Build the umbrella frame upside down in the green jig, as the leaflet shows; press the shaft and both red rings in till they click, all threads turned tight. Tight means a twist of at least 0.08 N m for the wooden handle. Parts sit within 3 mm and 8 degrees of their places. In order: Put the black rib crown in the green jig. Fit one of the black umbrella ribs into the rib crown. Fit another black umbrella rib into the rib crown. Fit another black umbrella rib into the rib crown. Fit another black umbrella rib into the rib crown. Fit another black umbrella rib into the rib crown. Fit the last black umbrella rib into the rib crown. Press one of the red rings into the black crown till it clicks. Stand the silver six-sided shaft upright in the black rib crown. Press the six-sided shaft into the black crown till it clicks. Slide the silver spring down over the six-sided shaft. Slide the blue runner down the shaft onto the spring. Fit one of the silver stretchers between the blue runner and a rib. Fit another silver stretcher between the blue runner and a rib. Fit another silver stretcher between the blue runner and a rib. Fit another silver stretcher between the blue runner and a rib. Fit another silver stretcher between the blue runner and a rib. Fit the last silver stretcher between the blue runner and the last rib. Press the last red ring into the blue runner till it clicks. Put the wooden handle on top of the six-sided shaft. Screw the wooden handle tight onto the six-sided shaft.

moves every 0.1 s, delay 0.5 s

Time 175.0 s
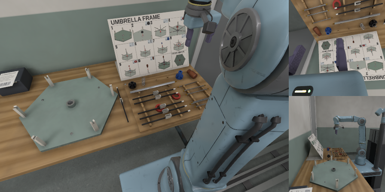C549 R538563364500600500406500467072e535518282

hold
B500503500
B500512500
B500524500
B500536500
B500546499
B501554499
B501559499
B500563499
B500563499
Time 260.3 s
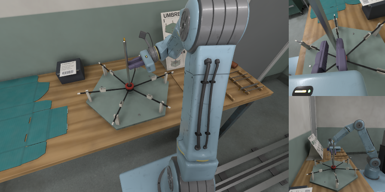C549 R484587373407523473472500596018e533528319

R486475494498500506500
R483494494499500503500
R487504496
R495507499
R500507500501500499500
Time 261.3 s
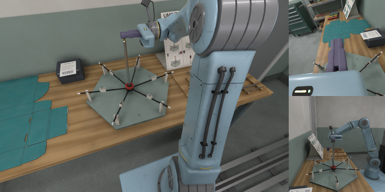C549 R479557369404500471471501596000e533524310

hold
R503502502499500499500
R508494504
R523494509500504498500
R537499513502508495500
R545512517502513491500
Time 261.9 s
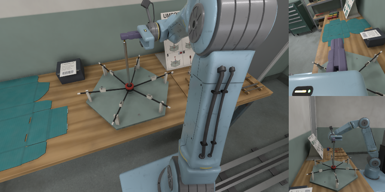C549 R479558369404500471471500596000e533524310

R544523518502517487525
R543528517501519485500
R543530518500521484500
R543531518499521484500
R542532517498521484500
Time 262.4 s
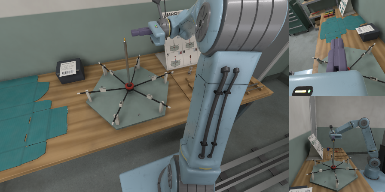C549 R494559375402508482482501598000e537524308

R544532517496522483500
R544531517495521484500
R544531517494521485500
R544532517493522485500
R545532516492522485500
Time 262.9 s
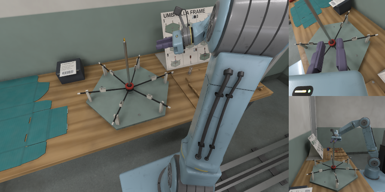C549 R517575384409536518520501598025e539522305

R545532516491521486500
R545531515489521487500
R543531515489521488500
R541533515488520490500
R537534516489519491500
